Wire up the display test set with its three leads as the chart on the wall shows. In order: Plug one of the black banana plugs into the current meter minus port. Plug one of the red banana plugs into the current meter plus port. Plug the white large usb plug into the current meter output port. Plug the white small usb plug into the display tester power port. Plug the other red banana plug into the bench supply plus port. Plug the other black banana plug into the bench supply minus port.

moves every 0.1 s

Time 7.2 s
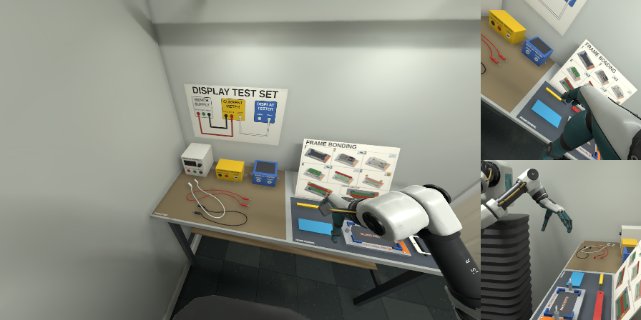C540 R567622315500600500513500599096t515488623i521606624m504606625r487607622l472604602e607612237 E508539

R498499500
R498496500
R498489500e502488498
R499480500e502479497
R499476501e501474496
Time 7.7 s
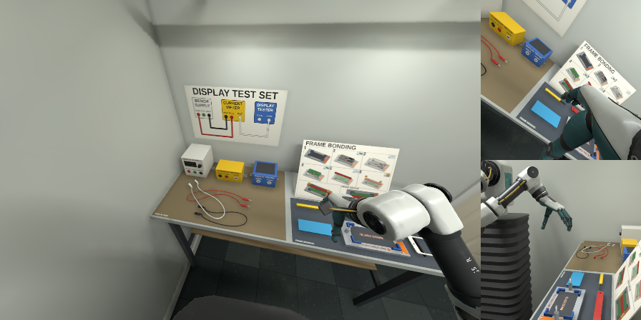C540 R567621316500600500513500599096t515488623i521606624m504606625r487607622l472604602e607611238 E508539

R499480500e501478496
R498489500e501487496
hold
hold
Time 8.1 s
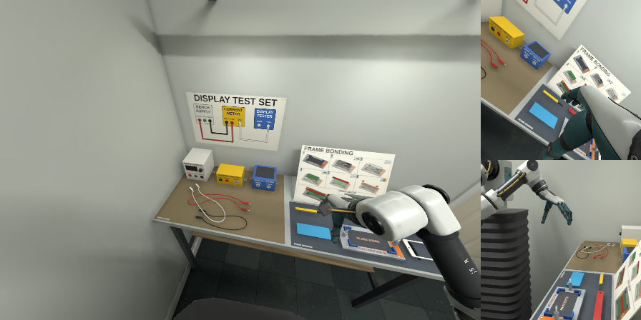C539 R567622316500600500513500599096t515488623i521606624m504606625r487607622l472604602e607612238 E508539

hold
hold
hold
hold
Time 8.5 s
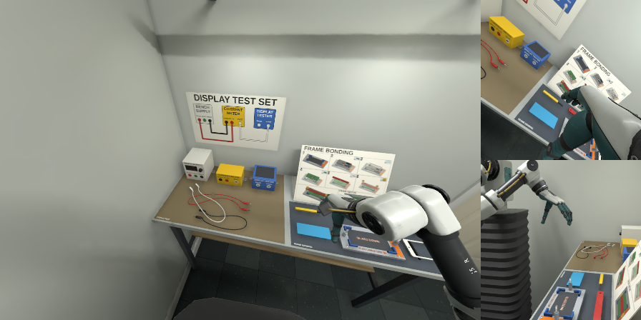C539 R567622316500600500513500599096t515488623i521606624m504606625r487607622l472604602e607612238 E508539

Ri498500500m500487500r500495501
Ri496500500m500461491r500472499l501485506
Ri495500500m501444468r501440477l505454502
Rm502455454r502442452l507437477
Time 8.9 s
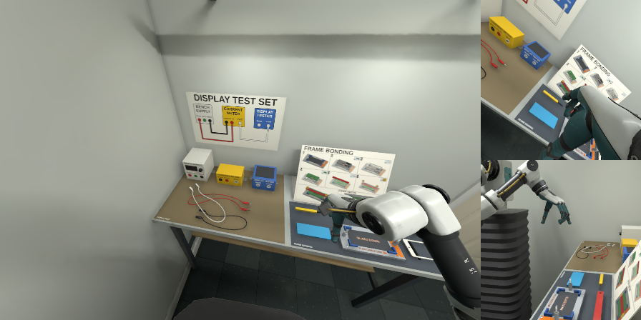C539 R567622316500600500513500599077t515488623i517605624m505555604r485557610l473570608e607612238 E508539

Ri498500500m502479461r505468448l506454454
Rm501495480r502494469l504483458
Rr500500492l500500480
Rr500500498l500502495
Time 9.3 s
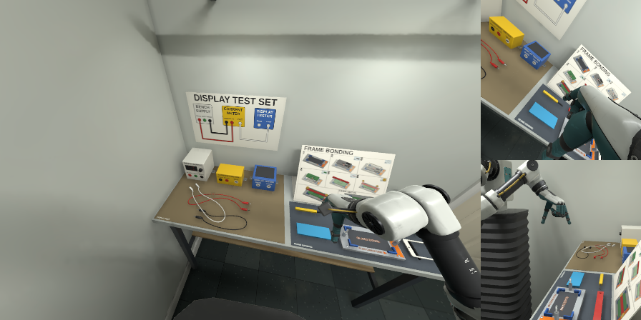C539 R567622316500600500513500599072t515488623i515606624m506544575r490540568l478539561e607612238 E508539

Rr500500498l501501498
R497499501500500501500
R495499501501501503500
R492499502501502506500
R489499503502503509500
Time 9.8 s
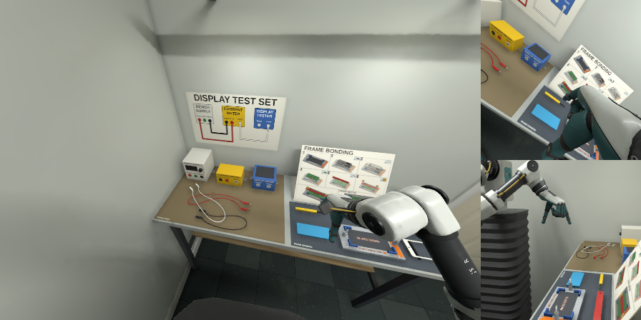C539 R566622317495600501515500599072t515488623i515606624m506544575r490540566l479539560e607612237 E508539

R485499505503504512500
R482499505503506515500
R479498506503507519500
R476497506502508522500
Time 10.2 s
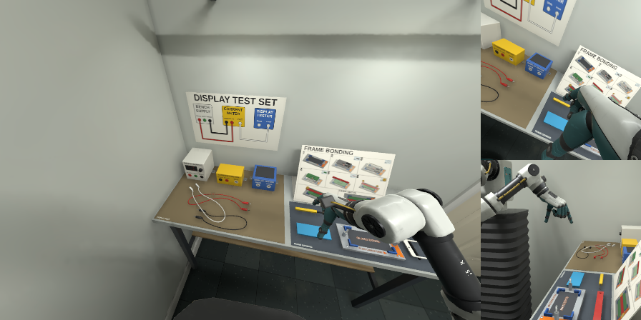C539 R558622319475597506522500598072t515488623i515606624m506544575r490540566l479539560e606613236 E508539

R474495507502510525500
R473492507502511528500
R473490507501512532500
R473487508500513535500
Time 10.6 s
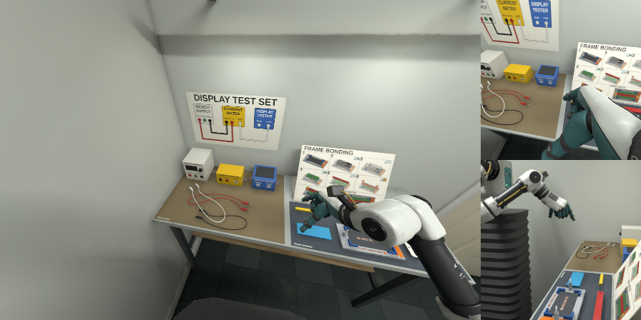C539 R548618321442581513534510593072t515488623i515606624m506544575r490540566l479539560e604615234 E508539

R475484508498515538500
R477481509497516541500
R481479509495517544500
R485476510494517546500
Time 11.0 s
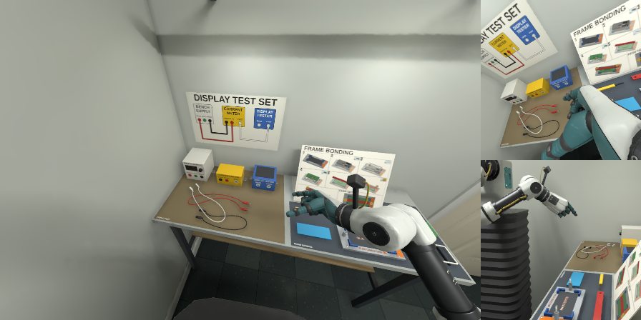C539 R539610325413542525541535584072t515488623i515606624m506544575r490540566l479539560e603618230 E508539

R491474510492518548500
R498474511490518550500
R506475512489518552500
R513477513488518553500
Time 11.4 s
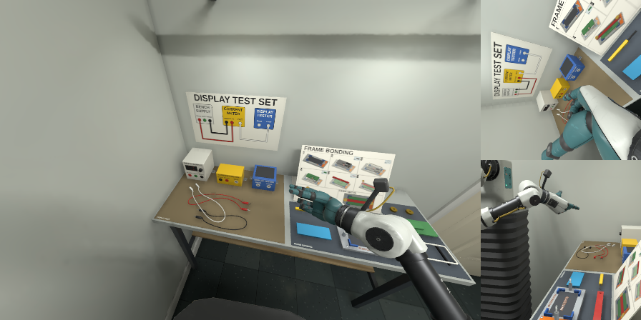C539 R539599330411487545525568569072t515488623i515606624m506544575r490540566l479539560e601620225 E508539

R520479513487518554500
R526483512486518555500
R533488512486518555500
R538494511487517555500
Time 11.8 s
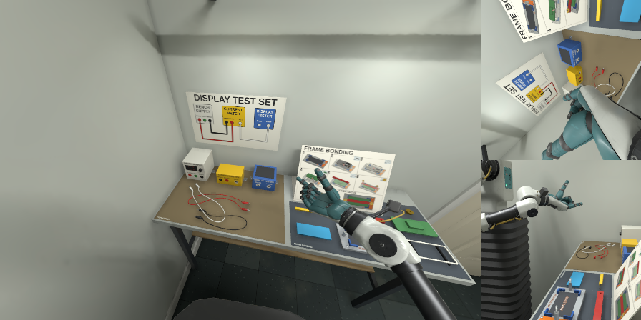C539 R551591336449447568484583553072t515488623i515606624m506544575r490540566l479539560e599621220 E508539

R542499509488517555500
R544506507489516554500
R546510504490516553500
R546516502491516551500
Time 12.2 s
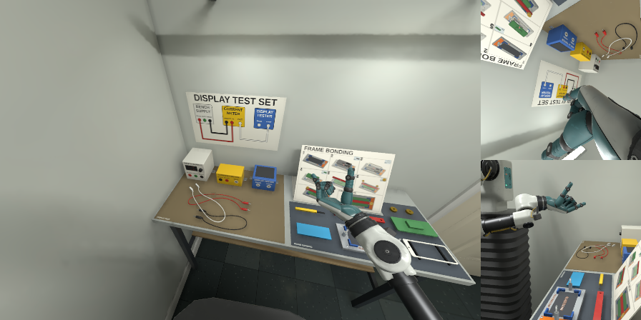C539 R571594339506442582441564549072t515488623i515606624m506544575r490540566l479539560e597623214 E508539

R545519499493516548500
R543523497495516546500e492502487
R541525495496516544500e493503488
R538526493497516541500e495502489
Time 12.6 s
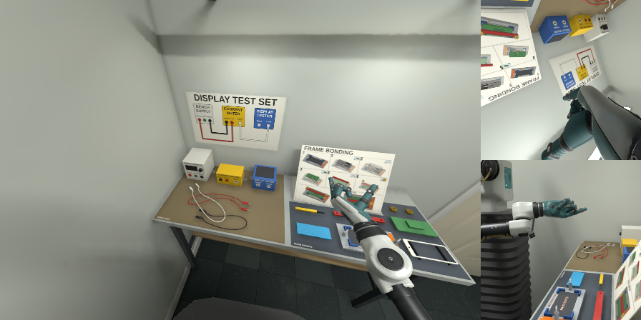C539 R590604337551466579425527560072t515488623i515606624m506544575r490540566l479539560e595623209 E508539

R534526491498515538500
R530526489499514533500
R527525489500514530500
R524522489501513526500
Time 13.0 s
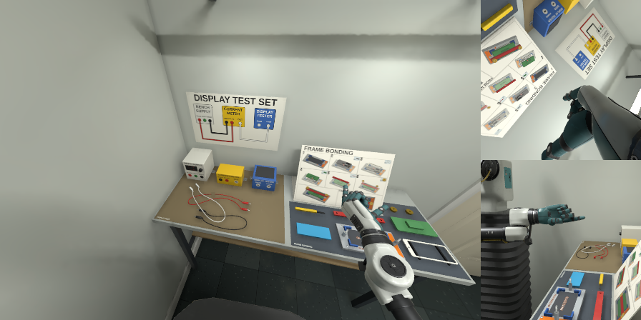C539 R603616332573494568431497573072t515488623i515606624m506544575r490540566l479539560e593623205 E508539

R520520490501511522500
R516517491501509518500
R512514492500508514500
R508510494500507511500
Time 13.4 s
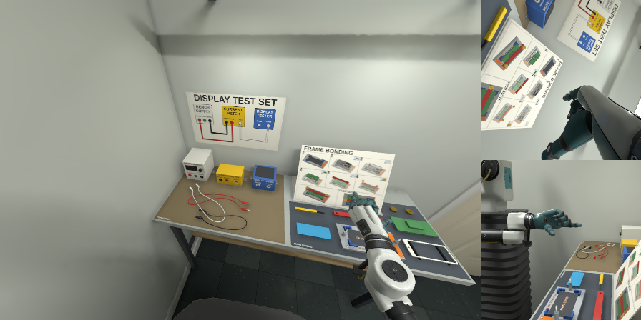C539 R609623328580511559443481580072t515488623i515606624m506544575r490540566l479539560e592623203 E508539

R505506496500505507500
R502502499501502504500
R500500500
hold
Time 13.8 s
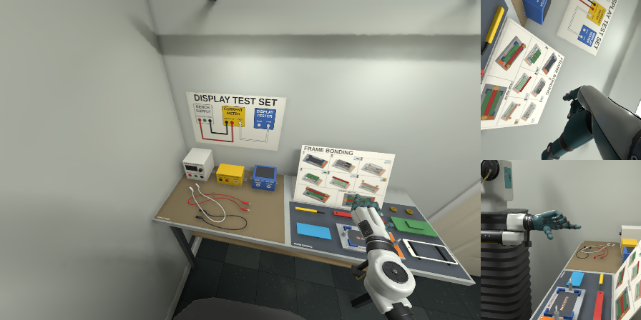C539 R611625327581515557446477581072t515488623i515606624m506544575r490540566l479539560e592624202 E508539

hold
hold
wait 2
R497497502
hold
